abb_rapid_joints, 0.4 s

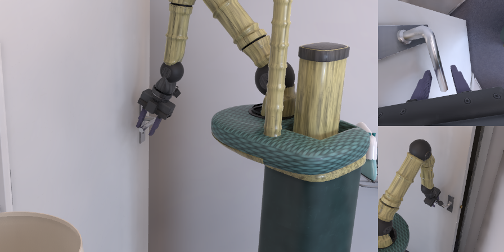R joints -16 38 4 136 0 -18 85, 463 150 1015, 37 17 -91, -84 -37 -41, 41. Torso joints 830. Camera -892 1278 1596, 68 -67 -31, -69 -72 3
MoveAbsJ [-15.9,37.9,3.9,135.9,-0.5,-17.6,85.2], vmax, fine, tool0;
g_MoveTo 40.9;
Set_torso [830.4];

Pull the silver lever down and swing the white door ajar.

MoveAbsJ [-15.2,35.9,4.5,136.8,-1.1,-16.5,84.9], vmax, fine, tool0;
g_MoveTo 47.6;
